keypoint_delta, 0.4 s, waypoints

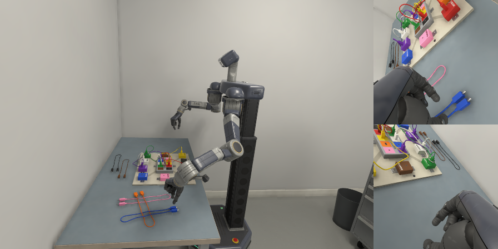R -62 520 1714, 9 99 -10, -75 0 -67, 13, tips 15 27 124, 15 67 125, 6 44 74, -10 40 66, -21 39 60. L -30 602 823, -20 98 -5, 25 0 -97, 12, tips 15 -28 124, 15 -66 125, 6 -43 74, -10 -40 66, -22 -39 59. Base. Camera 1485, 1 27 96, 100 -5 0

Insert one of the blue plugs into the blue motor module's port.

R500500500497500497504500503t500500500i500500500m500499499r500500500l500500500 L536564520500500498499500498t500500500i500500500m500500500r500500499l500500499 B500500500
